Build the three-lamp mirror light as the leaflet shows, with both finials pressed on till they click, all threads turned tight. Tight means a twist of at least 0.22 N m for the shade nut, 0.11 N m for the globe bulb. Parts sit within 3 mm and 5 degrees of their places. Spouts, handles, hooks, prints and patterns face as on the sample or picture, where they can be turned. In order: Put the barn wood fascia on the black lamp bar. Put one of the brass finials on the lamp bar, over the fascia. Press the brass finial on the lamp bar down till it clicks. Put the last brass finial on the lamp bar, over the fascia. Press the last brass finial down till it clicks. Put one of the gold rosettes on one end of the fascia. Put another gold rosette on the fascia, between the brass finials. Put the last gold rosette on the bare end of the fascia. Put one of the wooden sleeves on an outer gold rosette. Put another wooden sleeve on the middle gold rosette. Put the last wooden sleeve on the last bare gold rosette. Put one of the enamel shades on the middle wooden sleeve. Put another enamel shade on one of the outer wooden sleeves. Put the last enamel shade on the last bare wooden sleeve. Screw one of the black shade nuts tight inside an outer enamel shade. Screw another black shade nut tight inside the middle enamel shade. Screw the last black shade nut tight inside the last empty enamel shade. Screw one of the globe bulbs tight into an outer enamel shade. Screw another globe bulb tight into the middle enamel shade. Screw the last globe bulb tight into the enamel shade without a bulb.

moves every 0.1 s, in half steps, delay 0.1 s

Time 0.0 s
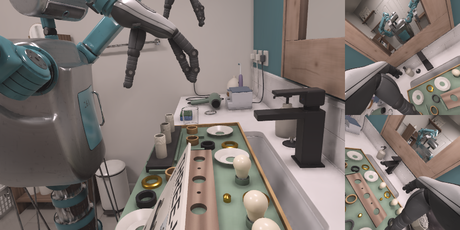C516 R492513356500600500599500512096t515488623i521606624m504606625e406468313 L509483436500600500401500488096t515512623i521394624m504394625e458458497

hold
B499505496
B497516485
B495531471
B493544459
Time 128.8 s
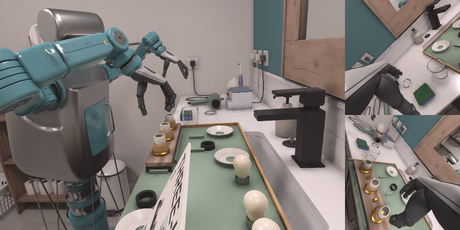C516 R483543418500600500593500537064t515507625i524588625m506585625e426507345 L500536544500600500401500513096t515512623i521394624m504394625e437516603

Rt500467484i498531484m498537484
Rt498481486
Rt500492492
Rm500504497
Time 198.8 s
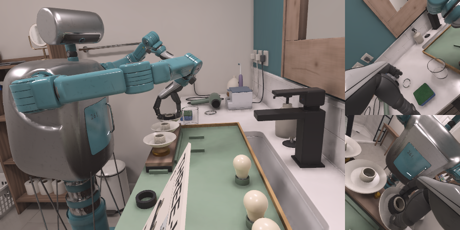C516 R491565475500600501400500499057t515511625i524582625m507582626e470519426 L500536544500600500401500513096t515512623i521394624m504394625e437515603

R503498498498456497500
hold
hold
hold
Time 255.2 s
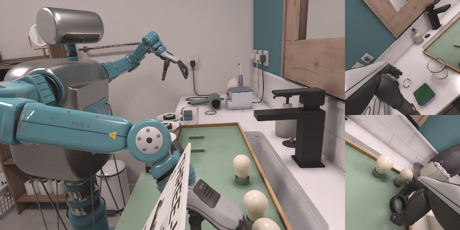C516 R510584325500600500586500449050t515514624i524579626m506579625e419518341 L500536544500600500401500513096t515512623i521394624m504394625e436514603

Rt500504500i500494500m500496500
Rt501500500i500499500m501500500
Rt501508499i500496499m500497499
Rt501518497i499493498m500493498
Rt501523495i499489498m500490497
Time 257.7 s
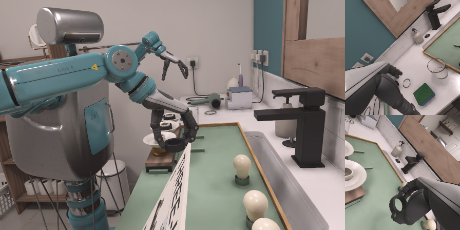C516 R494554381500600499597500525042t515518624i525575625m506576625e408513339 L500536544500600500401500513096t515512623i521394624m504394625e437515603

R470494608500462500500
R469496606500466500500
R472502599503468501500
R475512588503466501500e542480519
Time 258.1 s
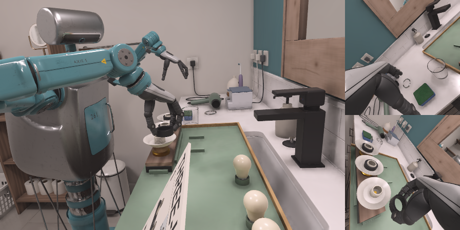C516 R488553404500600499587501550042t515518624i525575625m506576625e415508341 L500536544500600500401500513096t515512623i521394624m504394625e437515603

R482518565501466502500
R490522534500474500500
R497520514502484499500
hold
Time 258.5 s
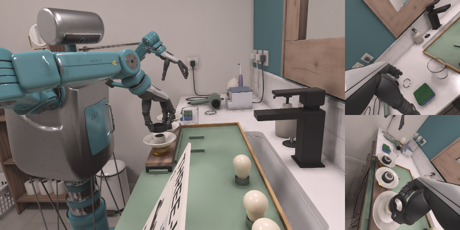C516 R484557418500600499573501568042t515518624i525575625m506576625e422506344 L500536544500600500401500513096t515512623i521394624m504394625e437515603

Rt503522496i498488498
hold
hold
R498504497
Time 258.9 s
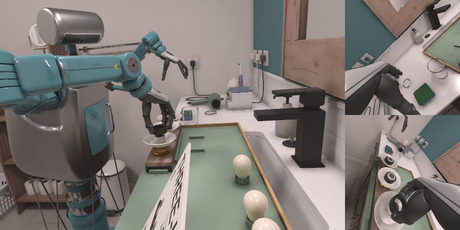C516 R483558419500600500571500570042t516518624i524575625m506575625e423507344 L500536544500600500401500513096t515512623i521394624m504394625e437515603

R497510495
R498514497
R499516498
R499518498
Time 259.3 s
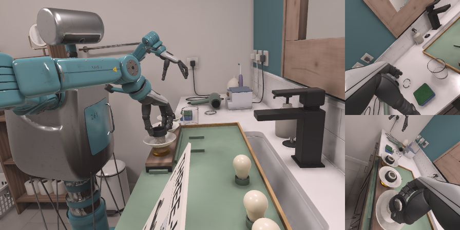C516 R483560418500600500571500570042t516518625i524575625m506575625e422508344 L500536544500600500401500513096t515512623i521394624m504394625e437515603

R500520500
R500518500
R500516500
hold
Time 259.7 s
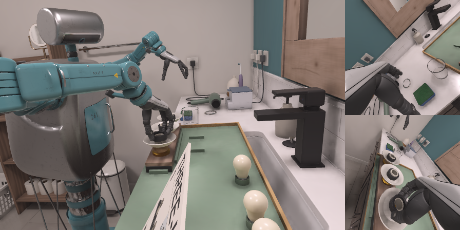C516 R483564418500600500571500570042t516518625i524575625m506575625e422509343 L500536544500600500401500513096t515512623i521394624m504394625e437515603

hold
hold
R500502500500526500500
R500502500498556501500
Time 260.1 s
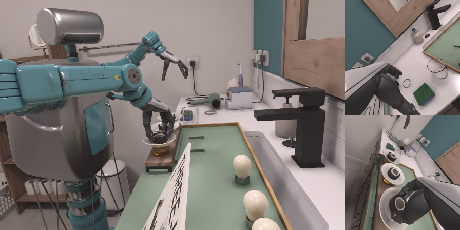C516 R483565418500600500573500569042t516518624i524575625m506575625e422509343 L500536544500600500401500513096t515512623i521394624m504394625e437515603

R500502500498578501500
R500502500500590500500
R500502500502600499500
R500502500500608500500e586464560
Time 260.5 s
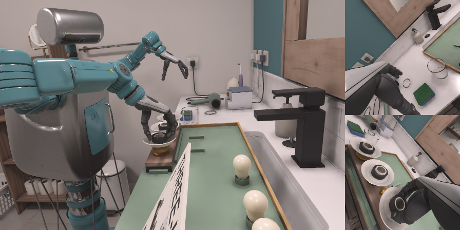C516 R483565418499600499598501517042t516518625i524575625m506576625e427507346 L500536544500600500401500513096t515512623i521394624m504394625e437515603

R500502500500612500500t501522495m500490498
R502502499497612499500
R500502500497610499500e583474592
R500502500498610501500e560452594
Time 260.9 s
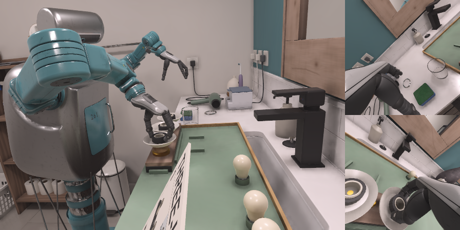C516 R483565418499600500581501441042t516518624i524575625m507575625e446500361 L500536544500600500401500513096t515512623i521394624m504394625e437515603

R500502500498612501500e542438599
R500502500498612501500e528446588
R500502500500598500500e516456575
R502502499499580498500e510474550
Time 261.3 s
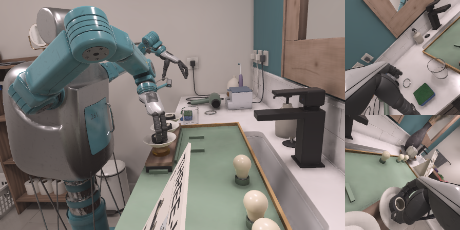C516 R483565418499600500513500401042t515518624i524575625m507576625e456490380 L500536544500600500401500513096t515512623i521394624m504394625e437515603

R500502500500568500500e499462552
R499502498500564500500e486434579
R499502498500564500500e479430595
R500502500500554500500e484454580
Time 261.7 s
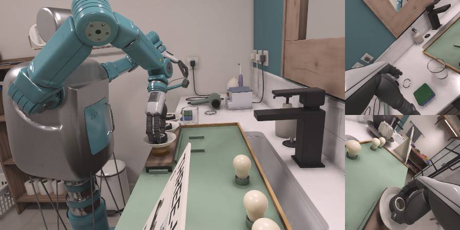C516 R483565418499600500463500407042t515518624i524575625m507575625e455480394 L500536544500600500401500513096t515512623i521394624m504394625e437514603

R500502500500530500500
hold
R500502500
hold
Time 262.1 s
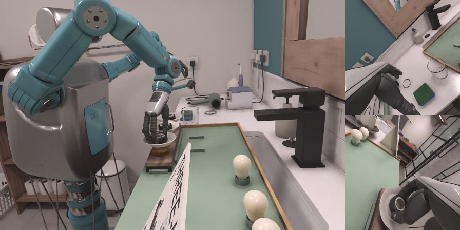C516 R483565418500600500445500416042t515518624i524575625m507576625e453474404 L500536544500600500401500513096t515512623i521394624m504394625e437514603

R500502500500498500500t502514498i499493499m500493499
R500502500500494500500t500502500i500499500m500499500
R500502500500488500500t500499500i500501500m500501500e501504490
R500502500500478500500t500499500i500501500m500502500e502506480
R500502500500462500500t500498500i500502500m500502500e503510470
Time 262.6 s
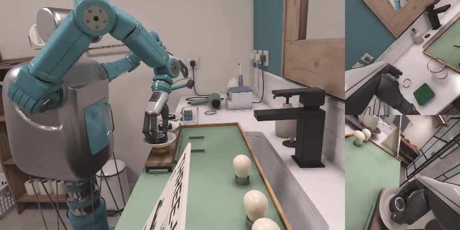C516 R483565418500600500449500414045t515516625i524576626m506577625e453474403 L500536544500600500401500513096t515512623i521394624m504394625e437515603

R500500500500444500500t500498500i500502500m500502500e503516458
R500500500500426500500t500494500i500506500m500505500e499520442
R500500500500408500500t500496500m500504500
R500500500502398499500i499503500
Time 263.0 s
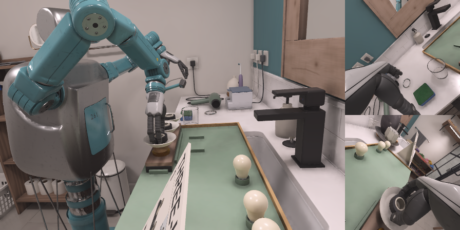C516 R483565418500600500486500401051t515513625i525579626m507580625e454477394 L500536544500600500401500513096t515512623i521394624m504394625e437515603

R500500500500394500500e468494437
R500500500500392500500e468518414
R500500500500392500500
R500500500502394499500e450548388
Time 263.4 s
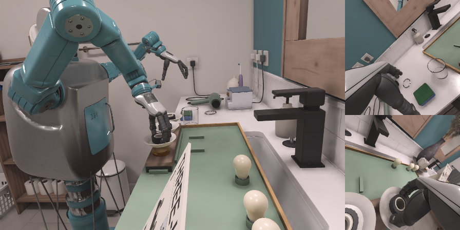C516 R483565418499600500559500419057t515511625i524582626m507582625e448478381 L500536544500600500401500513096t515512623i521394624m504394625e437515603

R500498500502394499500e438570376
R502500499500394500500
R501500497500394500500
R502500499500400500500
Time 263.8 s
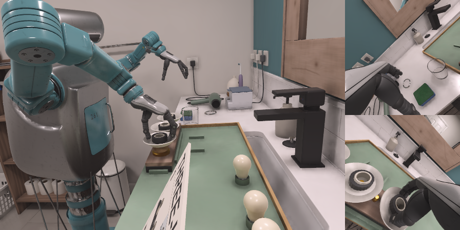C516 R483565418499600500599501485057t515511625i524582626m507582625e435490357 L500536544500600500401500513096t515512623i521394624m504394625e437515603

R502500499500412500500
R502502499500422500500
R502500499500424500500e481530481
R502498499502426499500e495546484
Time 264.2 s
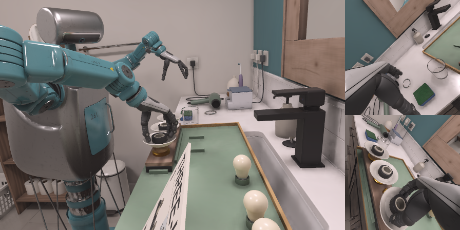C516 R483565418499600499587501549057t515511625i524582626m507582625e423498347 L500536544500600500401500513096t515512623i521394624m504394625e437515603

R502500499502426499500e505554485
R500502500500420500500e525558494
R500502500500410500500e539556506
R500500500500402500500
